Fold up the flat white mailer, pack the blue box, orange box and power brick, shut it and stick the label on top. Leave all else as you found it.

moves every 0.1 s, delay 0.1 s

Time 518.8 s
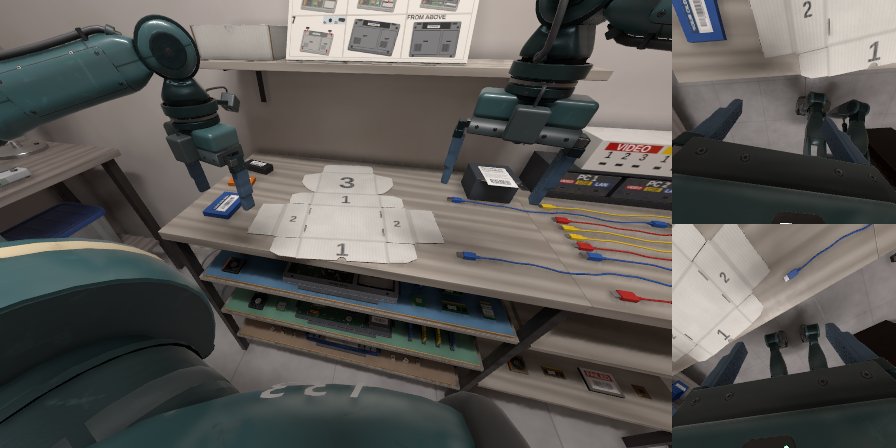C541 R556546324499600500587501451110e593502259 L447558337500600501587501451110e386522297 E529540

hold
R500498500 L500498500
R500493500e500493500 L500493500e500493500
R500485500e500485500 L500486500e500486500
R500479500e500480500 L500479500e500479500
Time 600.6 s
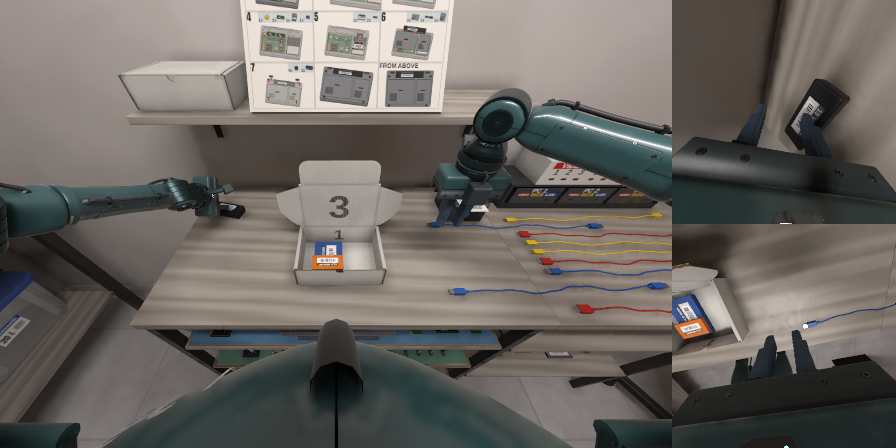C545 R558583333500600501600500500023e615537286 L405616396502564577499577436048e390543292 E500545

L502513491492507501500
L500511491493506501500
L498510491494506501500e501497500
Re500499501 L499510491494507500500e494506495
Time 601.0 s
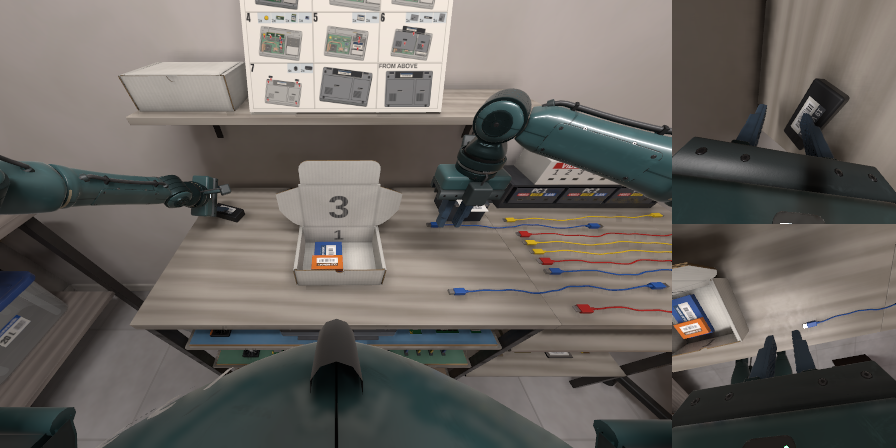C545 R558583333500600500600500500023e615537286 L405616394507569572492573432048e394534295 E500545

L501510490493507500500e490511492
L503510488492507501508
L503510481487507502500e489511491
Re501502500 L503510474482507503512e492507493
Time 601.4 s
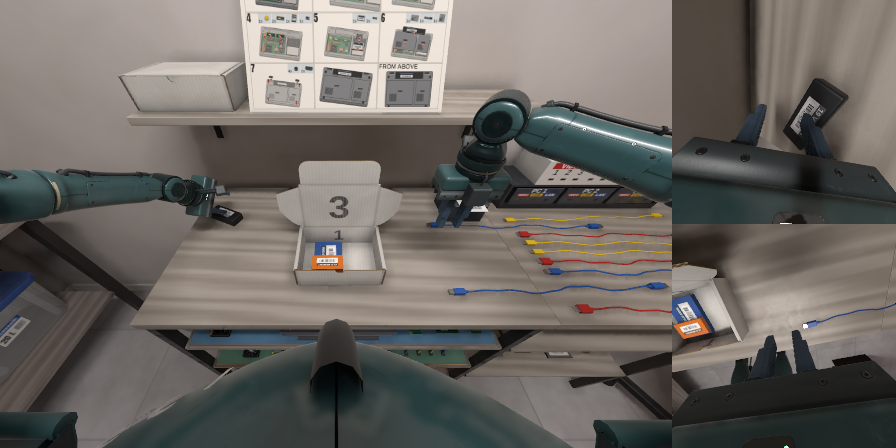C545 R558583333500600500600500500023e615537286 L405616391512574566485568428049e391537292 E500545

L502512471480504504500e496503498
L501513470480501505508
L501513470480500505500
L500514469480500505507
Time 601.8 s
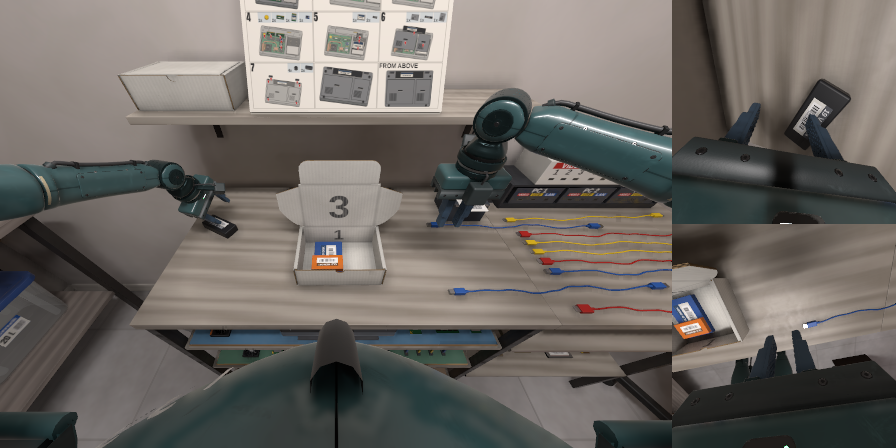C545 R558583333500600500600500500023e615537286 L407618380510590542477543413064e389536291 E500545

L500514469481500504500
L500514472482501504500e505505504
L500512483485500503500e508511507
Re500497500 L500507493489500502500
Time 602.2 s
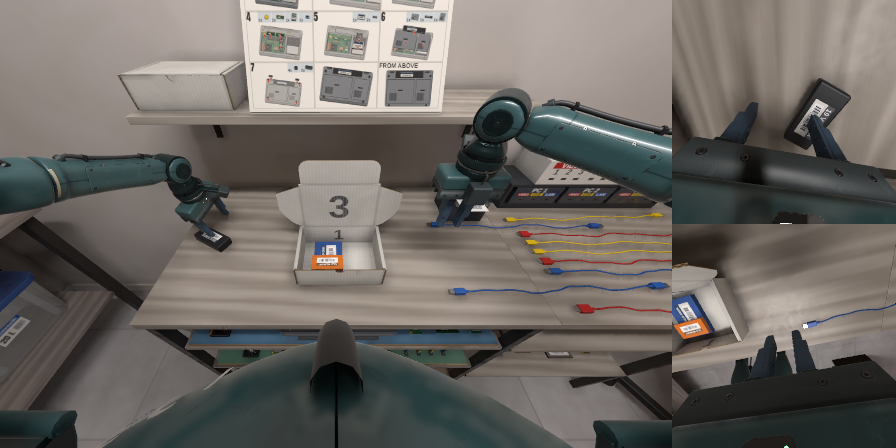C545 R558583333500600500600500500023e615537286 L407620369504599517475517405070e392535293 E500545

L500500495492500502500
L500493492494500501500
L497491487495500501500
L494494482496500501500
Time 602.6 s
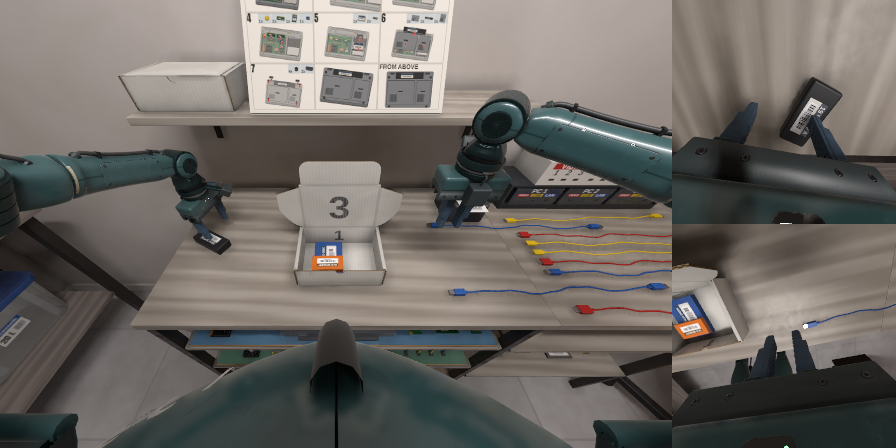C545 R558584333500600500600500500023e615537285 L407620366501600506475506403071e395537295 E500545

L492497479497500501500
L494497482497500501500
L497498490
hold
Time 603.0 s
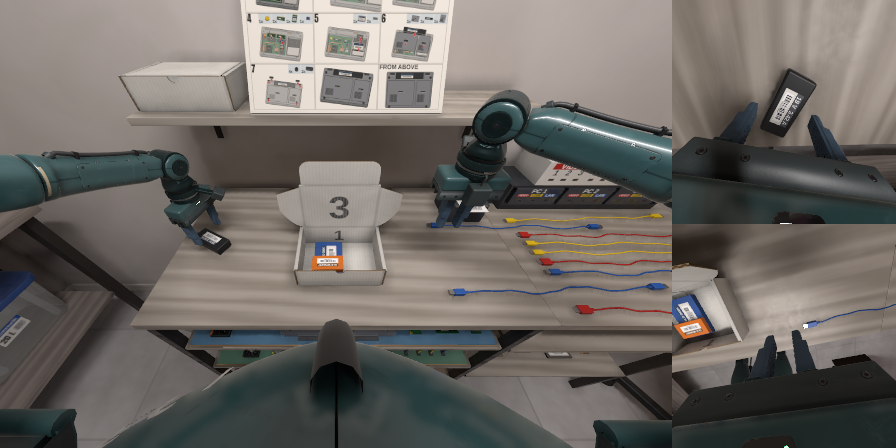C545 R558584333500600500600500500023e616537285 L405618359500600501475501403071e390534291 E500545

hold
L500503500500508500500
L501507500500516499500
L501510500500517499500
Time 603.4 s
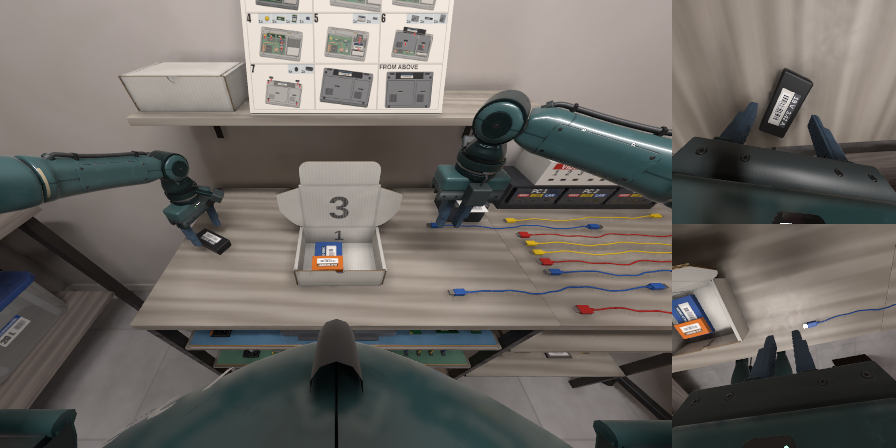C545 R558584333500600500600500500023e615537285 L405619358500600500471500404071e390534291 E500545

L501513501500513500500
L501518500500507500500
L501522500500503500493
L500516500
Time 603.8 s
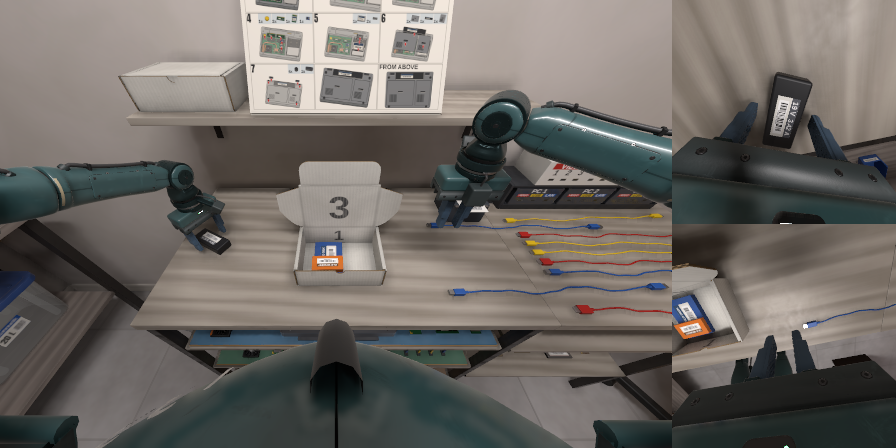C545 R558584333500600500600500500023e615537285 L405626358500600500452500412071e391538292 E500545

L500507500501500500493
L500501500501499500493
hold
L500500500500500500493
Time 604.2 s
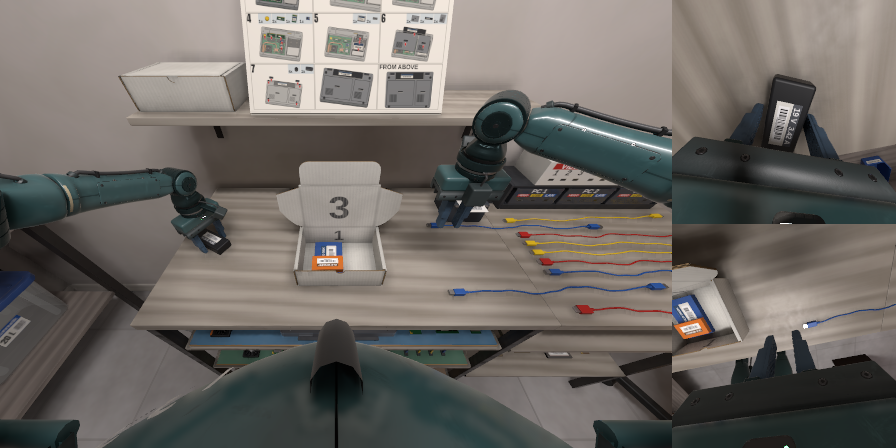C545 R558584333500600500600500500023e615537285 L405629358500600500453500412057e391541292 E500545

hold
L500500500500500500493
hold
L500500500500500500493
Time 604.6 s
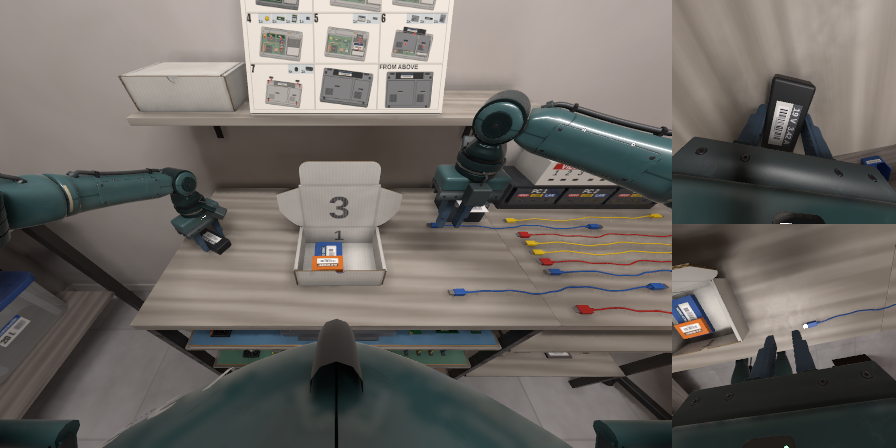C545 R558584333500600500600500500023e615537285 L405629358500600500452500412046e391541292 E500545

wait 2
R499500501496503503511 L500487500500499500500e498491500
R498499503493506507500 L502475499500497500500e496483496
R498499503493508508500 L507475496500492500500
R498499503493508507500 L512484493499486500500
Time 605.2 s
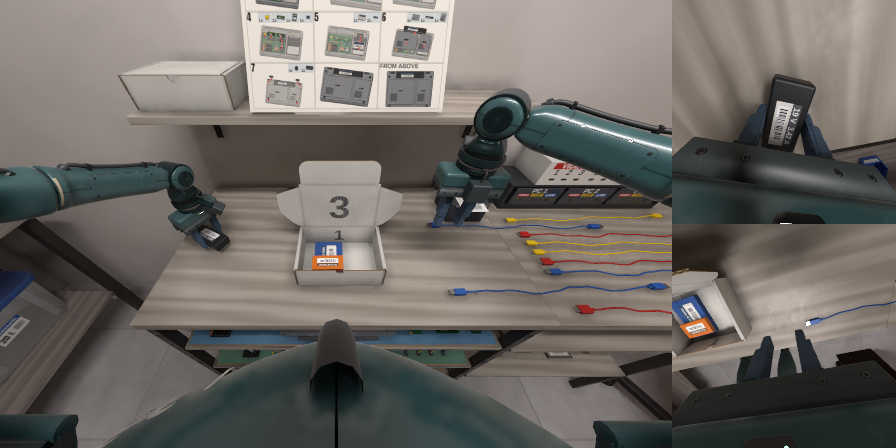C545 R558583334495600495600505496034e615538286 L405623358500600501454501411046e391537291 E500545

R498498503492508507500 L515490493499483500500
R498499503492507508500 L516492492500482501500
R498499503493507508500 L516492491500482501500
R498498503493508507500 L516492491500482500500e497498497
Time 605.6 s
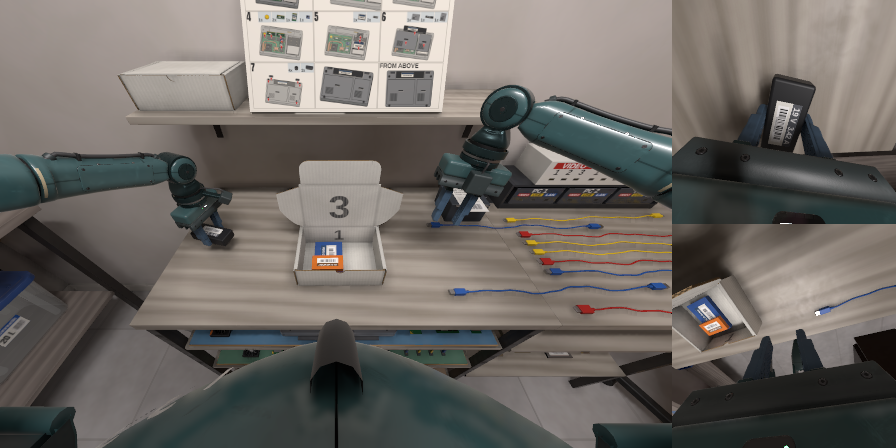C545 R557583335483597485597514483034e614539286 L412618355500600500476500403046e390533290 E500545

R498498504492508507500 L516492492500481500500e497499497
R498499504492507508500 L516492492499481500500
R498499503493507508500 L517492492500481500500
R498498503493508507500 L517492491500482500500
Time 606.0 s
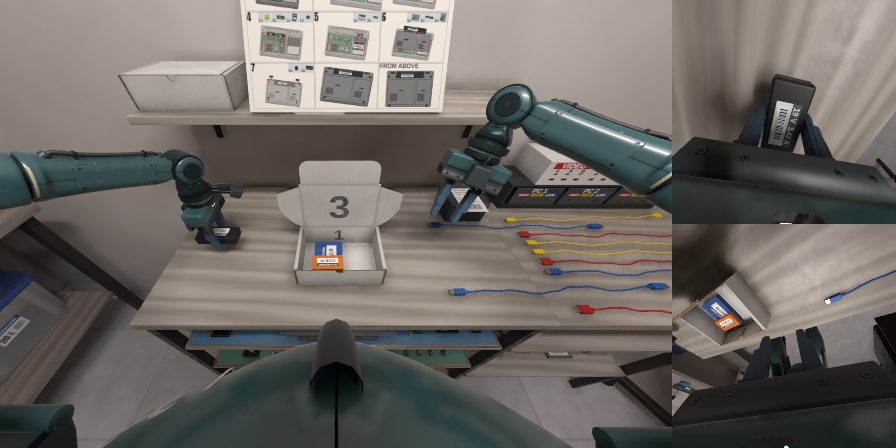C545 R556582337470592476593522470034e613541287 L419615351500600500505500400046e389531289 E500545

R498497504493508507500 L516492491500482500500
R498498504493508508500 L516492492500481500500
R498499504492508508500 L516492492499481500500e504491502
R498498504492507507500e498503501 L516492492499482500500
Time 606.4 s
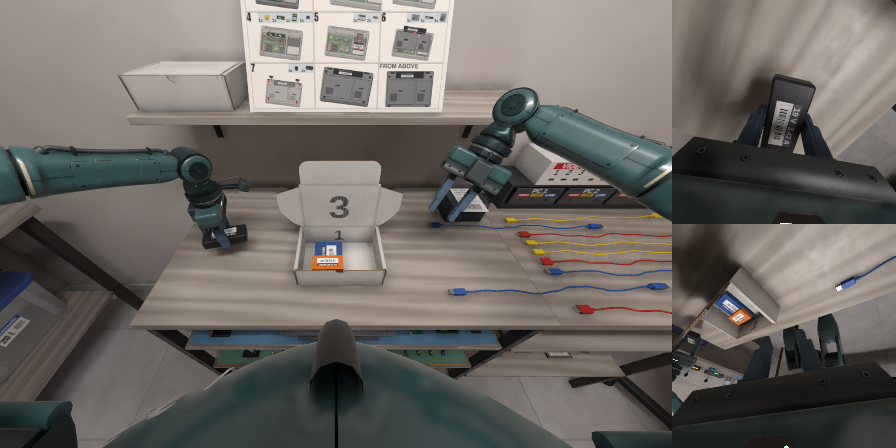C545 R555581338456585471585529456034e613543288 L426612348500600501532501405046e389529289 E500545

R498498504493507507500e498500503 L516492492500482500500
R498498505493508508500e499503501 L516493491500482500500
R498497505492508508500 L516493491500481500500
R498497504492507507500 L516492492500481500500
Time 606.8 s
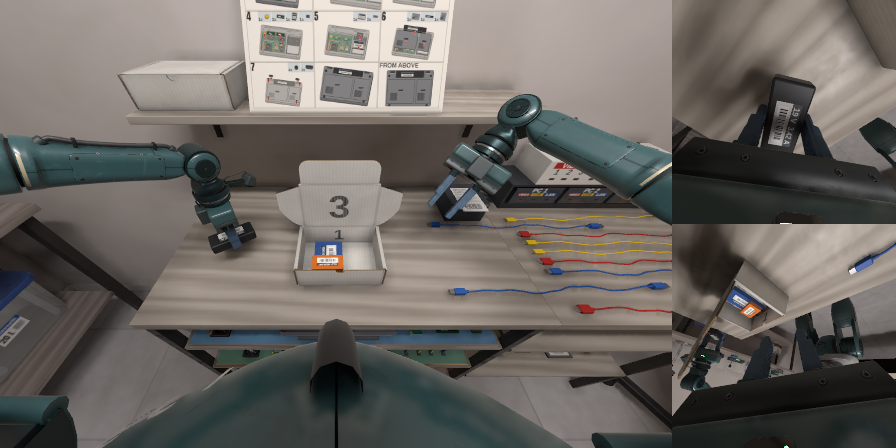C545 R554580340444576467576532443034e612544289 L433608344500600500557500418046e390525290 E500545

R498497504493507507500 L516492492500482500500
R498497505493508508500 L517492492500482501500
R498498505493508508500 L519493492500482501500
R498498505492508507500 L523494494500482500500
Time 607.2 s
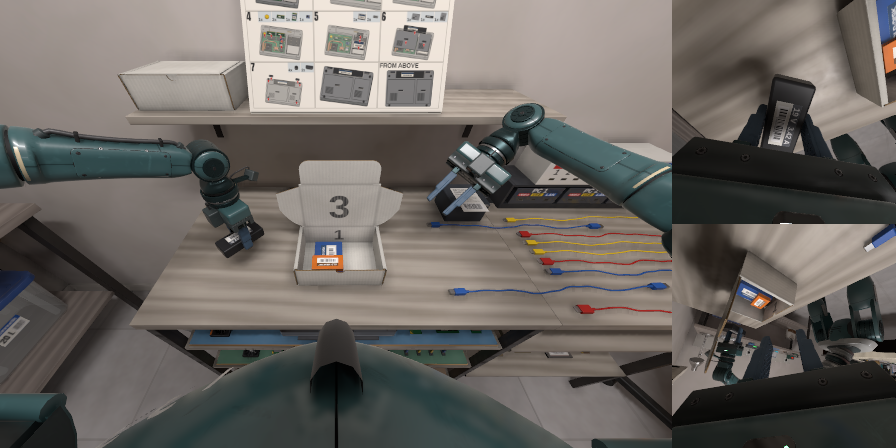C545 R553578342434566465567532433034e611546289 L439606341500600500575500434046e392523291 E500545

R498497505492508507500 L531495497500484500500
R498497505493508508500 L541497500500486500500e527494518
R498497506493507508500 L548498503500487500500e536495522
R497497507492507507500 L552499505500488500500e540498522
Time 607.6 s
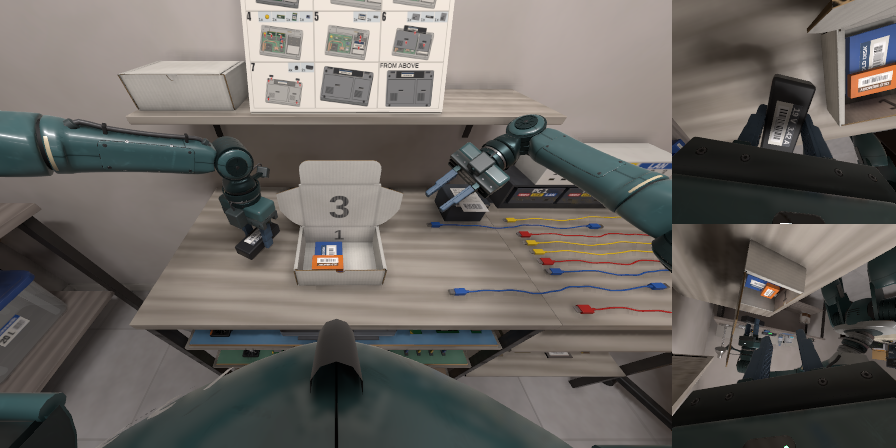C545 R552577345421552468553531421034e611549289 L454604339500600500590500457046e400521296 E500545

R494496507492508507500 L553500505500488499500e542500520
R493496507493508508500 L553500505500488499500e544502518
R492495507493508508500 L553499505500489500500e545503515
R491494508493508508500 L553499505500489500500e547505513
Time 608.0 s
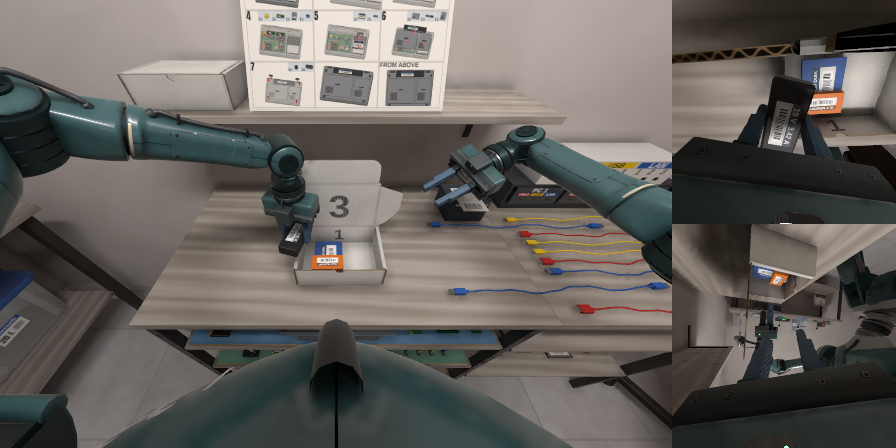C545 R550575348413539472540526412034e610552289 L477603342500600500597500475046e418520305 E500545

R489494508492507508500e496512500 L554500505500488500500e548506509
R488494509492507507500e494516500 L553500505500488500500e548508506
R487495510492508507500e494517500 L549503504500489500500e546511503
R486493510493508508500e495515499 L543508504501491499500e541513501
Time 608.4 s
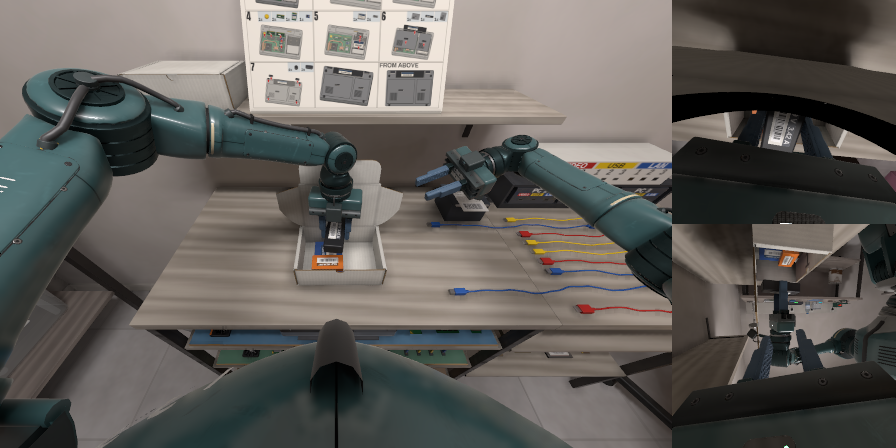C545 R545573351406526478528519406034e608557289 L500603345499600499600501492046e440523310 E500545

R485493509493507508500e494515499 L527522502501494499500e528518500
R485493510493508508500e494516499 L510534501e515522501
R484493511492508507500e493516499 L501541501e508525501
R485493511492508507500e492516499 L499540501e507525500
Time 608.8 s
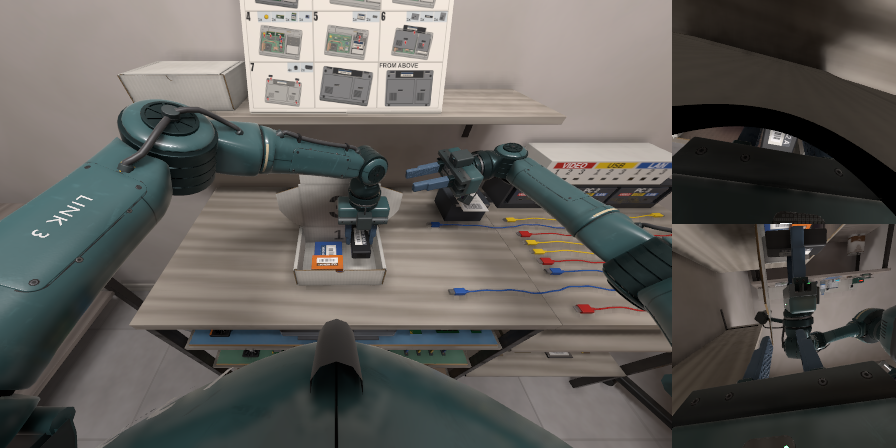C545 R539570356402513487514511402034e606563289 L513612346500600500600500502046e453531310 E500545

R485493511493508508500e492516498 L500532500500500500500e506521499
R486494510493507507500e492515498 L500522500e505514499
R492496506496504505500e495510499 L499511500
Re498504499 L500503500500500500510
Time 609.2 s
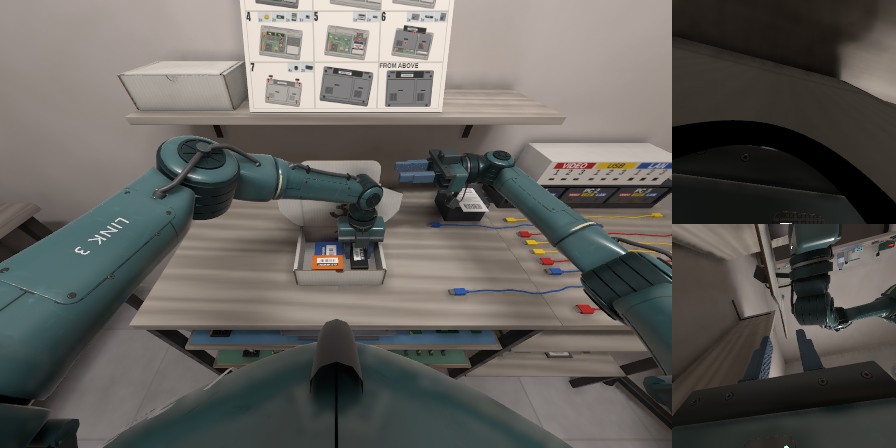C545 R533567360400502497503500400034e602570288 L513627346500600500600500502046e455540310 E500545

R500500500500501500500
hold
R500500500
hold
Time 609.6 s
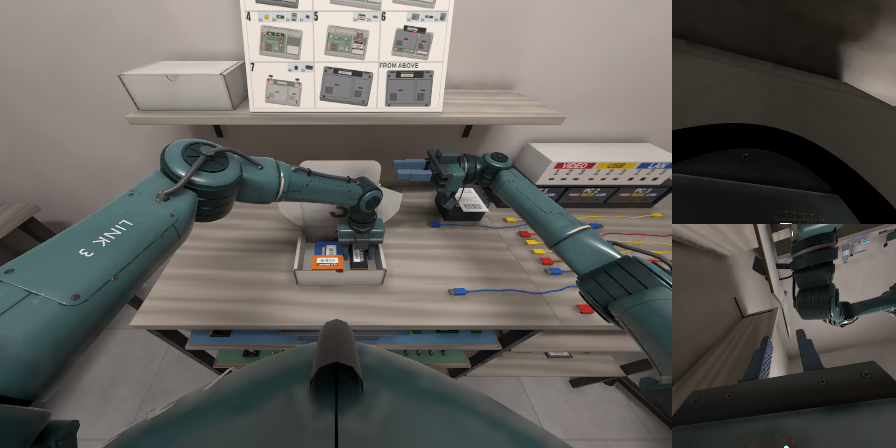C545 R532567361400500499501499400034e602571288 L513628346500600500600500502056e456541310 E500545

hold
R489500500e494505502 L499477500
R478500500e488510503 L499454500500500500478
R472500499 L497445500501501500500
R475500500500500500481 L492450499500502500500
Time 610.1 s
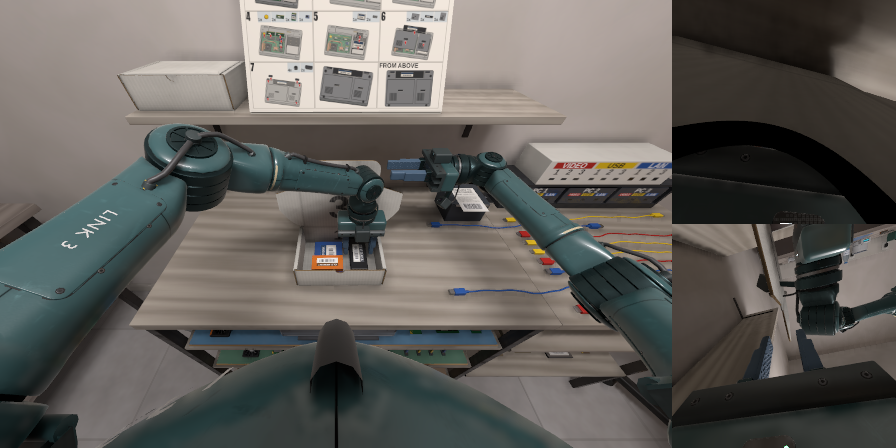C545 R527567361400500499501499400034e599573288 L512618346500600500600500502053e454534310 E500545

R485500500 L477463498501507498500
R495500500500500500469 L460476497503512497500e452476497
L451484496504514496500e444479493
L449485495503515496500e442485489
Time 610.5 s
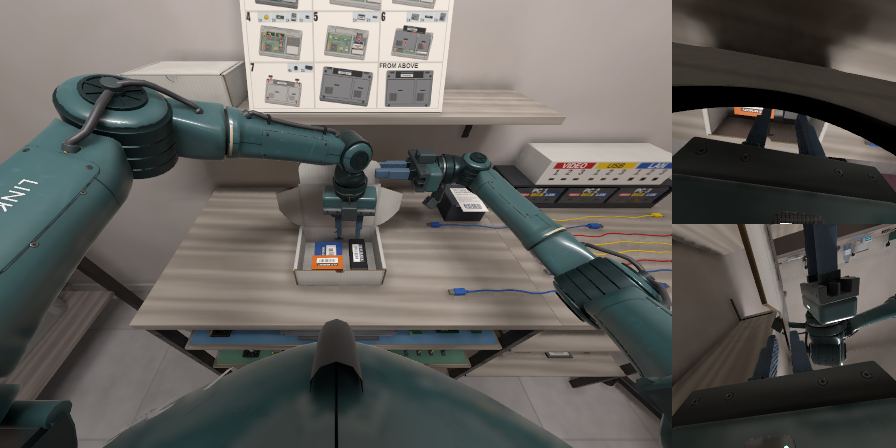C545 R521567361400500499501499400013e597575290 L503601345503600503600498492034e440522310 E500545

L448486495503516497500e442490485
L448486495503516497500e443493480
L449486495503515497500e445496476
R500500500502500500500 L451486496503515496500e449499473
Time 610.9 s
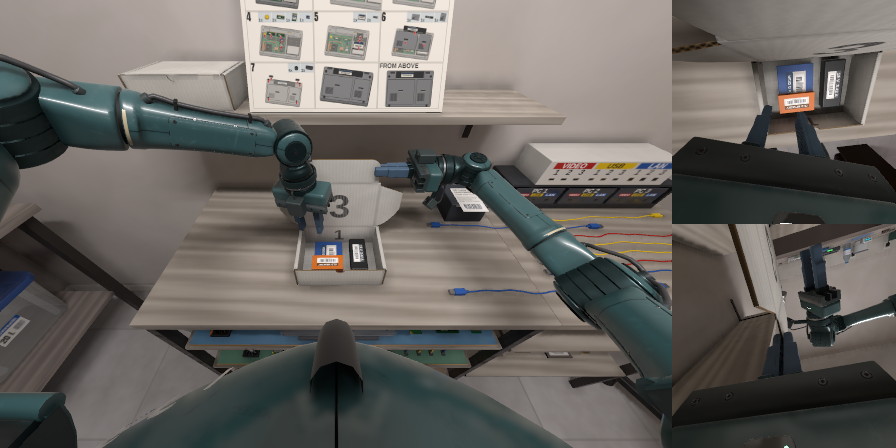C545 R521567361400500499501499400002e597575290 L480595342509599507595493468034e414517303 E500545

R500500498508500500500 L459487498503516496500
R500500495515500500500 L469489502504517496500
R500501494519500500500 L482491508504517496500
R500501494520500500500 L492493511503517496500
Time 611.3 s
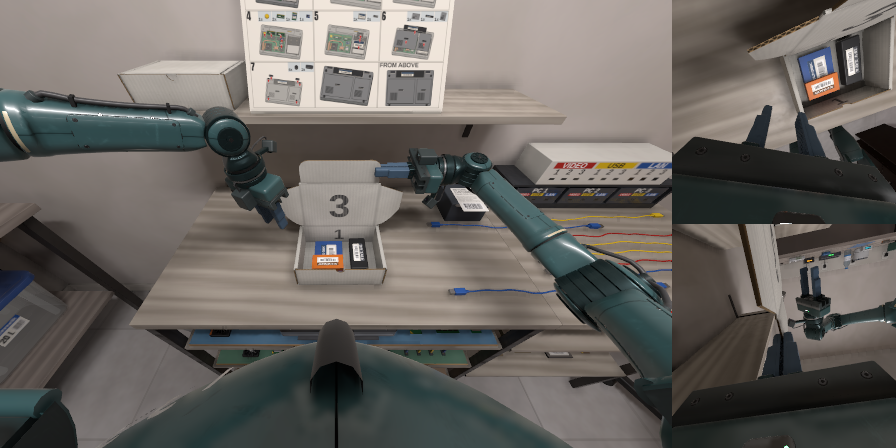C545 R521566360400500499501506400002e597576289 L464590341517598509585490449034e395518292 E500545

R500502495520500500500 L497493513504518496500
R500502495520500500500 L498493514504518496500
R500503494520500500500 L498493514504518496500e499503500
R500503495520500500500 L498493514504518495500
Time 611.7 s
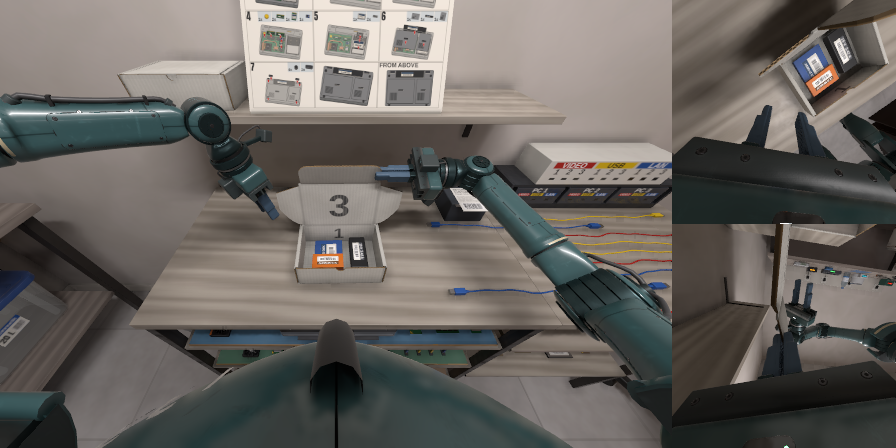C545 R521567357400500498501538407002e597578287 L460586347526596509566490426034e392521291 E500545

R500504496520500500500 L498493513505518495500
R500504496520500500500 L498494513505518495500
R500505495520500500500e501504495 L498493513504518496500
R500505496520500500500 L498493513504518496500
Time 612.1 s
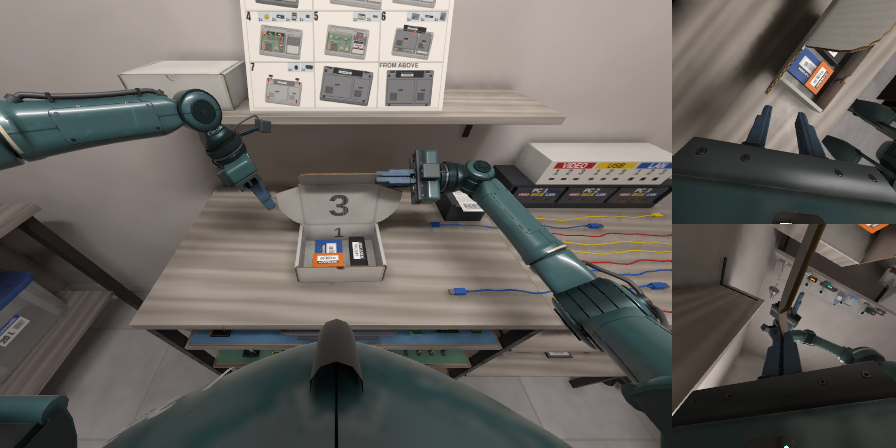C545 R521568355400500498501560420002e597581285 L459583352534594508546491412034e392524291 E500545

R500505496520500500500 L498493513505518495500
R500506497520500500500 L498494512504518495500
R500506497520500500500 L499497511504516496500
R500506497519500499500 L502502510504514497500
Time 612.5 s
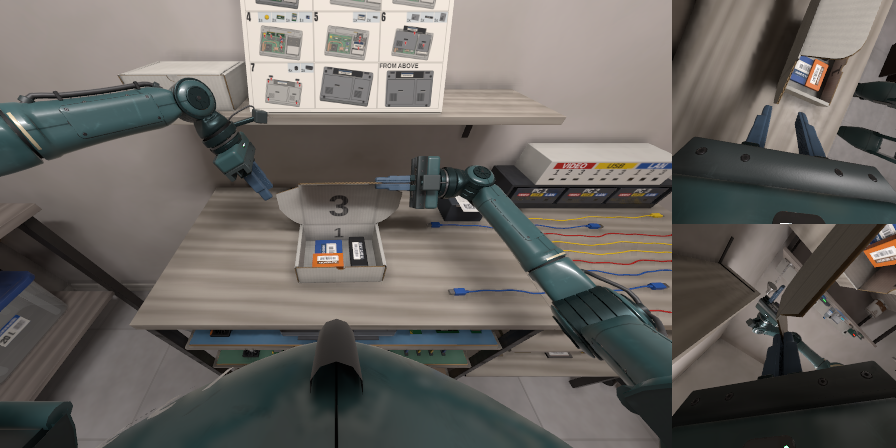C545 R521571353400500498500583444002e597584283 L458580358542591503516495401034e394528294 E500545

R499507498519500499500 L506510506502509497500
R499507499520501500500 L510519503501504499500e507507506
R499507499520501500500 L513525501e508508507
R499507499519500499500 L513526501500500500466e507508505
